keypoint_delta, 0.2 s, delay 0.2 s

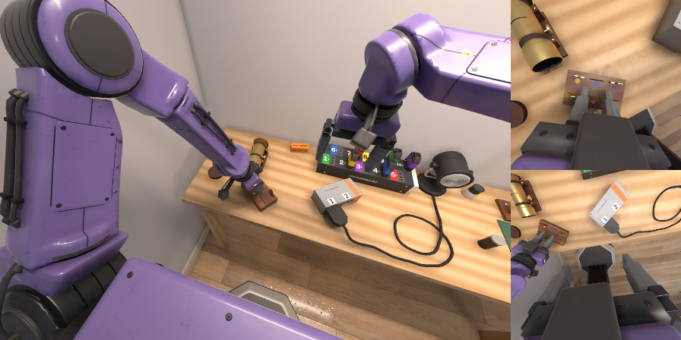R 194 326 276, 0 100 0, 95 0 -31, 94. L 6 576 367, 33 91 23, 57 0 -82, 28. Camera 651, 0 80 60, 100 0 0

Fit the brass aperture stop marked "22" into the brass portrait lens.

R500500500 L500506499484501523515500477
